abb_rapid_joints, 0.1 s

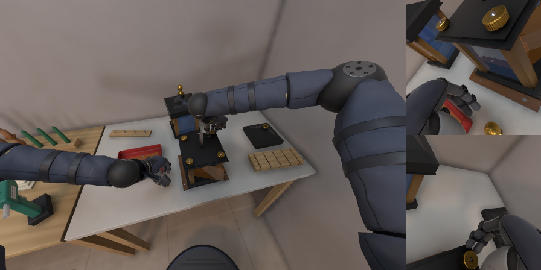R joints 107 12 -111 96 72 -87 117, 563 -38 180, 0 0 -100, 84 -55 0, 31, tips 15 23 124, 24 70 125, 7 70 126, -10 40 66, -21 39 59. L joints 96 56 -123 138 31 -62 87, 410 161 77, 0 0 -100, -97 26 0, 40, tips 15 -20 124, 24 -74 126, 6 -74 125, -10 -40 66, -22 -39 59. Torso joints 696. Base. Head 0 45. Camera 132 0 590, 71 0 -70, 0 -100 0
T_ROB_R: MoveAbsJ [107.4,12.3,-111.4,95.7,71.5,-87.3,117.3], vmax, fine, tool0;
T_ROB_R: g_MoveTo 31.4;
T_ROB_R: Set_thumb [14.9,23.4,124.4];
T_ROB_R: Set_index [24.0,69.7,125.2];
T_ROB_R: Set_middle [6.7,70.0,125.6];
T_ROB_R: Set_ring [-9.7,40.2,66.0];
T_ROB_R: Set_little [-21.4,39.1,59.4];
T_ROB_L: MoveAbsJ [96.3,55.6,-122.6,138.4,31.3,-61.9,87.2], vmax, fine, tool0;
T_ROB_L: g_MoveTo 39.5;
T_ROB_L: Set_thumb [14.9,-19.6,124.4];
T_ROB_L: Set_index [23.7,-74.1,125.7];
T_ROB_L: Set_middle [6.4,-74.1,125.0];
T_ROB_L: Set_ring [-10.0,-40.0,66.3];
T_ROB_L: Set_little [-21.7,-39.3,59.4];
Set_torso [695.7];
Set_base [0.0,0.0,0.0];
Set_head [0.1,44.8];

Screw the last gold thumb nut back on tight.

T_ROB_R: MoveAbsJ [108.5,20.5,-112.3,103.3,64.8,-72.0,97.2], vmax, fine, tool0;
T_ROB_R: g_MoveTo 31.3;
T_ROB_R: Set_thumb [14.2,23.1,124.5];
T_ROB_R: Set_index [23.9,69.0,125.0];
T_ROB_R: Set_middle [6.7,69.8,125.5];
T_ROB_R: Set_ring [-9.7,40.2,66.1];
T_ROB_R: Set_little [-21.1,39.0,59.3];
T_ROB_L: MoveAbsJ [96.3,55.6,-122.6,138.5,31.3,-61.9,87.2], vmax, fine, tool0;
T_ROB_L: Set_thumb [14.6,-19.4,124.4];
T_ROB_L: Set_ring [-10.0,-40.0,66.4];
T_ROB_L: Set_little [-21.5,-39.4,59.4];
Set_head [0.1,44.9];
